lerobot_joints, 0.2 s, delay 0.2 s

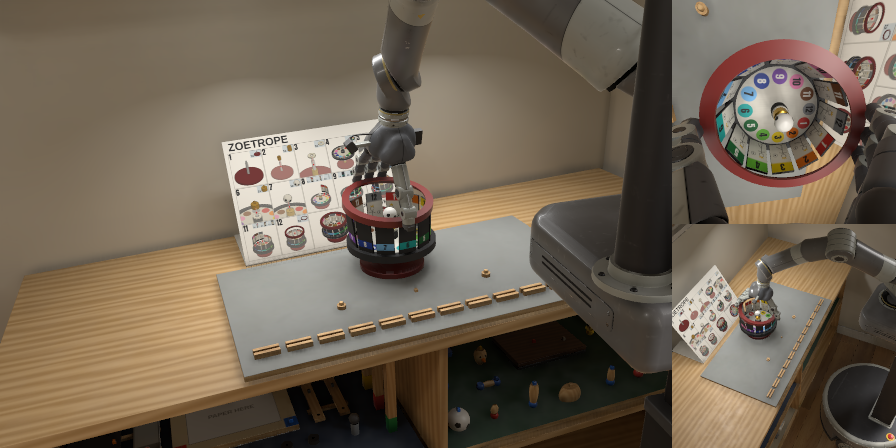R joints -53 48 -41 96 34 47 -30, 639 247 934, 18 6 -98, 97 15 18, 152, tips 0 -108 166, 30 102 171, 0 106 169, -30 103 170. Torso joints 813. Base. Camera -548 529 1414, 91 -13 -40, -17 -98 -7
{"j1.pos": -52.8, "j2.pos": 48.3, "j3.pos": -40.7, "j4.pos": 96.5, "j5.pos": 33.5, "j6.pos": 47.3, "j7.pos": -30.5, "grip.pos": 100, "thumb_x.pos": 0.0, "thumb_y.pos": -107.8, "thumb_z.pos": 165.6, "index_x.pos": 30.3, "index_y.pos": 102.1, "index_z.pos": 170.8, "middle_x.pos": 0.0, "middle_y.pos": 105.9, "middle_z.pos": 168.6, "ring_x.pos": -30.3, "ring_y.pos": 103.1, "ring_z.pos": 170.2, "t1.pos": 812.7, "forward.pos": 0.0, "left.pos": 0.0, "turn_left.pos": 0.0}

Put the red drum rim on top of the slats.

{"j1.pos": -56.7, "j2.pos": 52.2, "j3.pos": -44.8, "j4.pos": 92.2, "j5.pos": 27.4, "j6.pos": 51.5, "j7.pos": -24.7, "grip.pos": 100, "thumb_x.pos": 0.0, "thumb_y.pos": -101.7, "thumb_z.pos": 169.2, "index_x.pos": 30.3, "index_y.pos": 99.5, "index_z.pos": 172.2, "middle_x.pos": 0.0, "middle_y.pos": 100.1, "middle_z.pos": 171.9, "ring_x.pos": -30.3, "ring_y.pos": 101.0, "ring_z.pos": 171.3, "t1.pos": 812.8, "forward.pos": 0.0, "left.pos": 0.0, "turn_left.pos": 0.0}
